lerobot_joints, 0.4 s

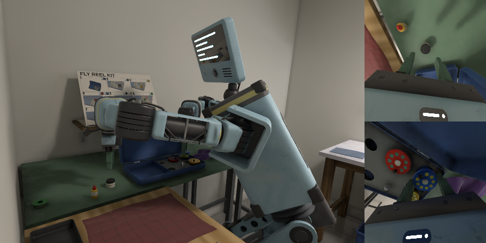R joints 129 32 -96 126 -87 85 -102, 384 -101 61, -1 -1 -100, 25 -97 1, 57. L joints 139 51 -107 96 100 -85 78, 544 306 100, 0 0 -100, 57 -82 0, 51. Torso joints 335. Base. Camera -18 959 432, 36 -91 -18, -92 -38 5
{"right_j1.pos": 128.6, "right_j2.pos": 32.5, "right_j3.pos": -96.5, "right_j4.pos": 125.8, "right_j5.pos": -86.8, "right_j6.pos": 84.9, "right_j7.pos": -101.7, "right_grip.pos": 52, "left_j1.pos": 139.3, "left_j2.pos": 51.1, "left_j3.pos": -107.3, "left_j4.pos": 96.1, "left_j5.pos": 100.2, "left_j6.pos": -85.4, "left_j7.pos": 77.7, "left_grip.pos": 47, "t1.pos": 334.9, "forward.pos": 0.0, "left.pos": 0.0, "turn_left.pos": 0.0}

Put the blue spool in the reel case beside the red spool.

{"right_j1.pos": 126.0, "right_j2.pos": 32.3, "right_j3.pos": -98.3, "right_j4.pos": 125.8, "right_j5.pos": -90.5, "right_j6.pos": 83.5, "right_j7.pos": -101.3, "right_grip.pos": 47, "left_j1.pos": 139.3, "left_j2.pos": 51.1, "left_j3.pos": -107.3, "left_j4.pos": 96.1, "left_j5.pos": 100.2, "left_j6.pos": -85.4, "left_j7.pos": 77.7, "left_grip.pos": 47, "t1.pos": 334.9, "forward.pos": -0.1, "left.pos": -0.1, "turn_left.pos": 0.0}
